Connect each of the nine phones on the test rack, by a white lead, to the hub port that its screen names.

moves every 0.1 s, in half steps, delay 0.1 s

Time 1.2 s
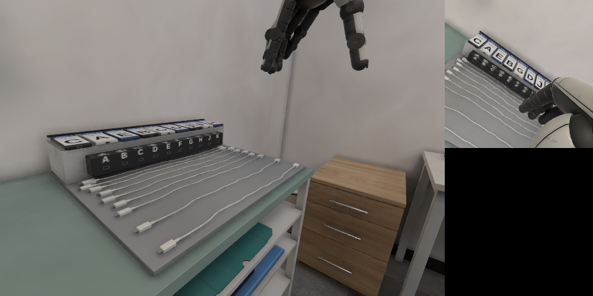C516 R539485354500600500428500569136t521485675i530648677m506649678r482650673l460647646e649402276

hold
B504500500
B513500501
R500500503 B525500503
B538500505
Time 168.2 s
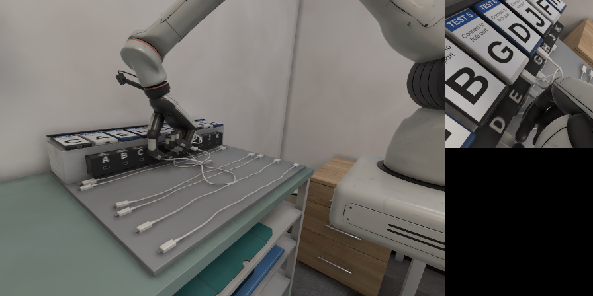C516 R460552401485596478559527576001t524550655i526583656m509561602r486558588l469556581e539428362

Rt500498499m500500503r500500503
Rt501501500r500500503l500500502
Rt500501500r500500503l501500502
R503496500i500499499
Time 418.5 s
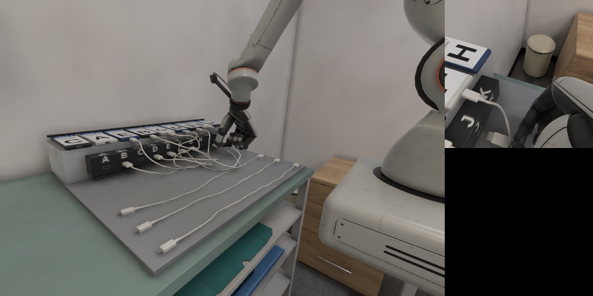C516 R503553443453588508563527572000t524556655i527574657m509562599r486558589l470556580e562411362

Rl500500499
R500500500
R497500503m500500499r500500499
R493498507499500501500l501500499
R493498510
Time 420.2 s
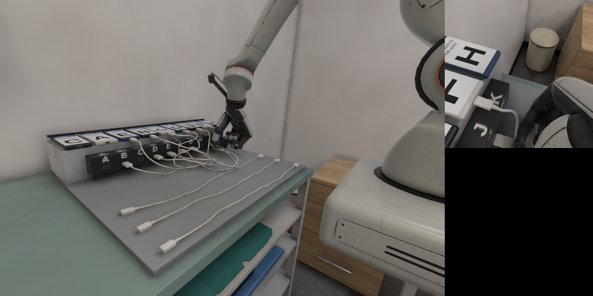C516 R499554447451587504563532571000t522556654i526574657m509562598r486558587l470556579e560413366

Ri502492495m500500499
hold
Rt502504498i500494497
Rt502503499i500495498m500500501r499500501
R483492511
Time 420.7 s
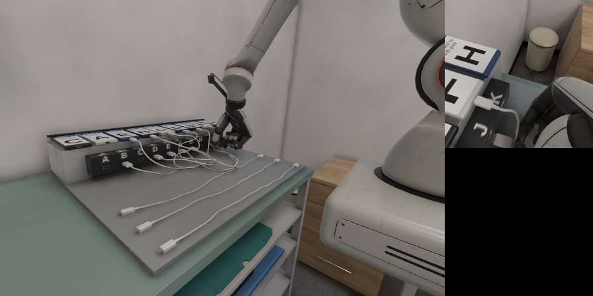C516 R499554447451587504563532570000t522556654i526575657m509562597r486559587l470556579e560413366

R481494512t503504498i501494497m500500502l500500501
R480494513
R480492513t503505498i502493496
hold
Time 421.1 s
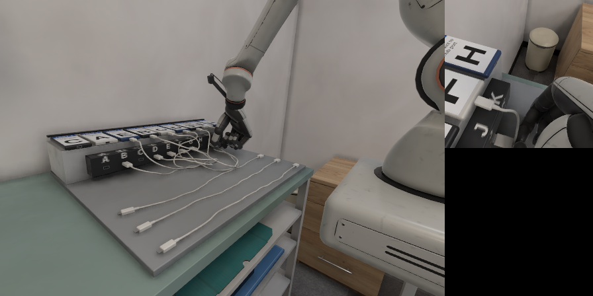C516 R499554447451587504563532570000t522557654i526575657m509562599r486559588l469557580e560414366

Rt503506498i502491496m500501499r500500499l501500499
hold
Rt503507497i502490495m500500498r500500498
hold
R477492513t503508496i502489493m500500498l500501499
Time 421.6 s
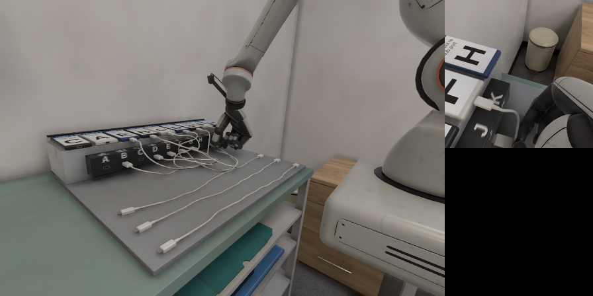C516 R499554447451587504564532570000t523557654i527576658m509562598r486558587l470556579e560414366

R475490515
R474490516t503506497i501490494
hold
R474490516t503508497i502489494r500500499
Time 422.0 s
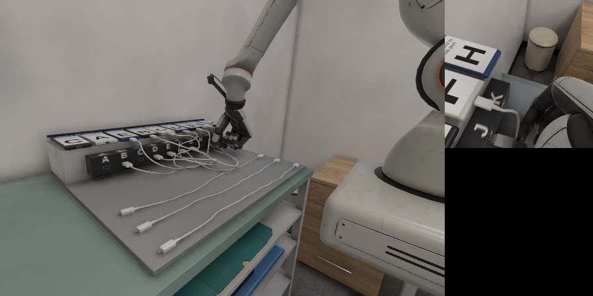C516 R499554447451587504564532570000t522557653i526576657m510562596r486559586l469557578e559414366

hold
Rt504509496i503488493l501500499
hold
Rt503510495i502486492m500500499r500501499l501500499
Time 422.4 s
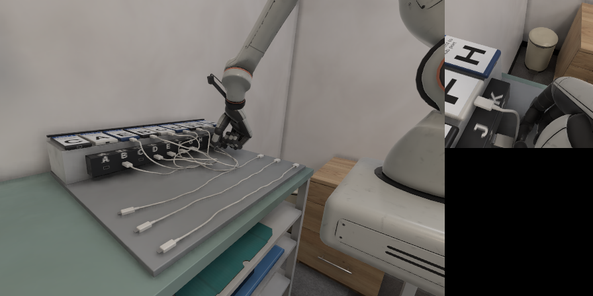C516 R499554447451587504564532570000t523558653i528576658m510562596r486558585l469557577e559414366

R471488519t502507497i500488494
Rt502504499i500491496
R471490519t503502499i501493496m499500501r500500501l501500501
Rt503501500i501494497m499500503r500499502l501499502
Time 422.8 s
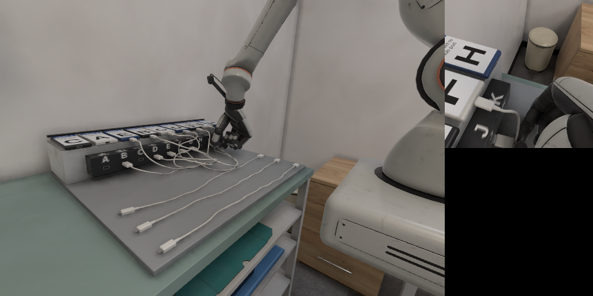C516 R499554447451587505564532570000t522558653i526576658m509562595r486559585l470557577e559414367

hold
Rm500500503r500499503l500499502
hold
hold
R474488516
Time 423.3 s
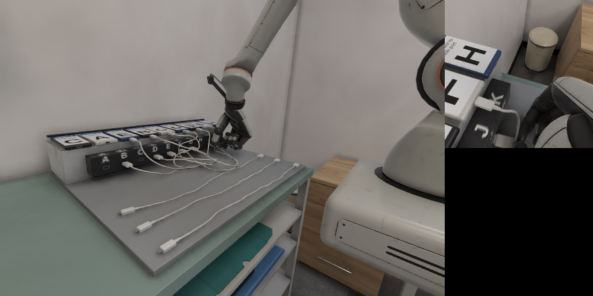C516 R499554447451587505564532570000t522558653i526576657m509562598r486558588l469556579e559414367

R477488513m500500502l501500501
Rt503499500i501497498m500500503r500500502l501500502
R477490513t503494501i500503499m500500503r500500503
Rt502491501i499507499m500499505r500499504l500500503
